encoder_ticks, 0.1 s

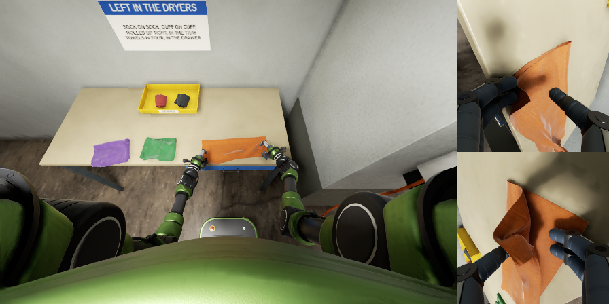R joints 16 2 60 107 -47 58, 586 -218 860, 60 33 -73, -64 -35 -68, 42, tips 0 -30 145, 12 29 147, -12 30 147. L joints -3 -11 74 143 -24 32, 528 148 860, 65 -20 -73, 70 -22 68, 42, tips 0 30 146, 12 -29 147, -12 -29 147. Torso joints 798. Base. Head 0 63. Camera 96 0 1784, 45 0 -89, 0 -100 0
2232,2075,2732,3268,1512,2713,42,0,-30,145,12,29,147,-12,30,147,2015,1921,2892,3678,1774,2417,42,0,30,146,12,-29,147,-12,-29,147,798,0,0,2048,2048,2765

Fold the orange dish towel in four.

2236,2074,2734,3265,1510,2716,42,0,-30,145,12,29,147,-12,30,146,2019,1918,2897,3668,1774,2426,42,0,30,146,12,-30,147,-12,-29,147,798,0,0,2048,2049,2764
